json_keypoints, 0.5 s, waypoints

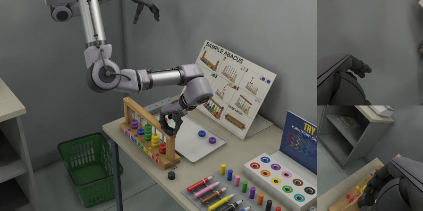R 257 -404 168, 0 -1 -100, -54 84 0, 19, tips 14 29 124, 22 64 125, 5 62 124, -11 40 59, -27 38 54. L 426 338 290, 0 0 -100, -100 0 0, 96, tips 15 12 123, 26 -105 124, 5 -106 125, -16 -106 122, -40 -102 103. Base. Camera -206 -1510 1073, 29 78 -55, 93 -36 0
{"right": {"points": [257.1, -403.0, 288.3, 267.6, -420.1, 168.4, 246.3, -387.2, 168.3], "thumb": [13.9, 29.0, 123.9], "index": [22.0, 63.9, 125.3], "middle": [5.0, 62.4, 124.3], "ring": [-11.5, 40.4, 59.4], "little": [-27.2, 37.9, 54.2]}, "left": {"points": [425.8, 337.6, 410.4, 367.8, 337.6, 290.4, 483.8, 337.5, 290.4], "thumb": [15.0, 12.0, 123.1], "index": [25.9, -105.4, 124.4], "middle": [5.0, -106.2, 125.3], "ring": [-16.1, -106.3, 121.7], "little": [-39.7, -102.0, 103.2]}, "base": [0.0, 0.0, 0.000]}

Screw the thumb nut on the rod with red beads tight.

{"right": {"points": [256.2, -403.0, 288.3, 251.1, -414.8, 168.4, 261.5, -393.1, 168.2], "thumb": [19.2, 54.2, 114.9], "index": [21.0, 48.0, 120.3], "middle": [5.0, 51.4, 120.3], "ring": [-11.5, 41.4, 56.4], "little": [-27.3, 39.1, 51.6]}, "left": {"points": [425.3, 337.5, 410.1, 367.3, 337.5, 290.1, 483.3, 337.5, 290.1]}, "base": [-0.1, 0.0, 0.000]}
